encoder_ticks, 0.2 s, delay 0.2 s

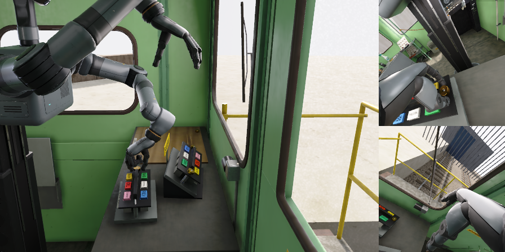R joints 80 65 -35 95 -108 99 -139, 562 -151 518, 0 0 -100, 100 0 0, 96, tips 17 -13 122, 29 106 123, 6 107 125, -18 107 121. L joints 60 45 -76 106 107 -77 -90, 388 47 82, -1 1 -100, 91 41 0, 15, tips 16 -24 123, 25 -68 125, 6 -44 64, -13 -41 57. Torso joints 777. Base. Camera 655 -1095 639, -5 95 -31, 100 6 1
2959,2786,1653,3128,823,3179,465,96,17,-13,122,29,106,123,6,107,125,-18,107,121,2727,2559,1180,3251,3263,1166,1019,15,16,-24,123,25,-68,125,6,-44,64,-13,-41,57,777,0,0,2048

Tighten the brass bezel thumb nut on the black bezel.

2958,2786,1653,3127,823,3178,464,96,17,-13,122,29,106,124,6,107,125,-18,107,121,2647,2732,1167,3434,3080,1517,1534,17,16,-23,123,25,-70,125,6,-44,72,-13,-40,64,777,0,0,2048
